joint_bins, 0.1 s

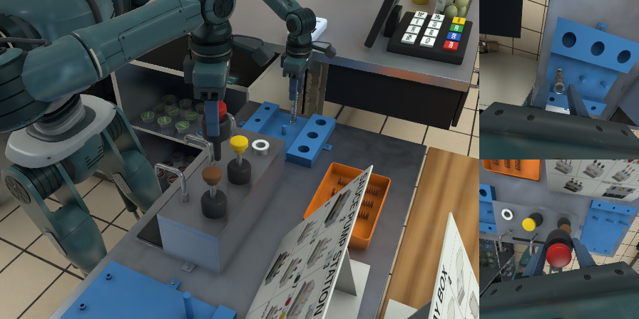R joints 107 26 -90 92 -75 97 -135, 456 -78 1131, 0 -1 -100, 39 -92 0, 51. L joints 97 72 -117 97 90 -70 -154, 427 422 908, 0 0 -100, 3 -100 0, 33. Torso joints 440. Base. Camera 790 -630 1567, -36 69 -63, 89 45 -1

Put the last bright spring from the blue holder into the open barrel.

128 128 128 128 128 128 128 98 128 128 128 128 128 128 128 70 128 128 128 128
